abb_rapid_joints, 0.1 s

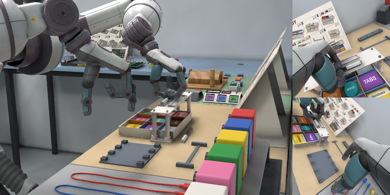R joints 147 76 -97 125 92 -63 17, 629 -272 154, 0 0 -100, 82 57 0, 60, tips 22 2 154, 22 111 155, 9 55 93. L joints -28 134 67 128 61 -64 96, 682 61 97, 6 -18 -98, -100 -1 -6, 0, tips 24 -45 133, 27 -71 136, 9 -56 79. Torso joints 293. Base. Camera 1042 -1148 406, -33 91 -23, 94 34 -2
T_ROB_R: MoveAbsJ [147.4,75.7,-96.8,125.1,92.3,-63.1,17.3], vmax, fine, tool0;
T_ROB_R: g_MoveTo 60.2;
T_ROB_R: Set_thumb [21.6,2.2,154.4];
T_ROB_R: Set_index [21.8,110.8,154.6];
T_ROB_R: Set_middle [8.7,54.7,92.6];
T_ROB_L: MoveAbsJ [-27.6,133.9,67.2,128.1,60.7,-63.5,95.8], vmax, fine, tool0;
T_ROB_L: g_MoveTo 0.0;
T_ROB_L: Set_thumb [24.5,-44.7,132.6];
T_ROB_L: Set_index [27.1,-70.6,135.8];
T_ROB_L: Set_middle [8.6,-55.9,78.7];
Set_torso [292.7];
Set_base [0.0,0.0,0.0];

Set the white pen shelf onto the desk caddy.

T_ROB_R: g_MoveTo 53.9;
T_ROB_R: Set_thumb [21.5,5.4,153.0];
T_ROB_R: Set_index [21.8,99.8,154.6];
T_ROB_R: Set_middle [8.8,54.7,92.5];
T_ROB_L: MoveAbsJ [-27.7,133.9,67.2,128.1,60.6,-63.5,95.8], vmax, fine, tool0;
T_ROB_L: g_MoveTo 3.6;
T_ROB_L: Set_thumb [24.5,-39.7,133.1];
T_ROB_L: Set_index [27.1,-74.7,135.4];
T_ROB_L: Set_middle [8.6,-56.0,78.6];
Set_base [0.0,0.1,0.0];
